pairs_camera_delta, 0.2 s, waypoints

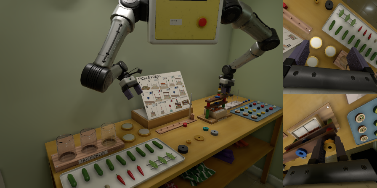R 651 -18 1373, -1 95 31, 96 -8 27, 27. L -36 1 1016, 52 85 -6, -50 25 -83, 94. Base. Camera 594, 0 -95 -31

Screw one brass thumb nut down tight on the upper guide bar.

R: position x=+0 y=+2 z=+1 grip=-26 | L: position x=+0 y=+0 z=+0 | base forward=+0 left=+0 turn_left=+0.0
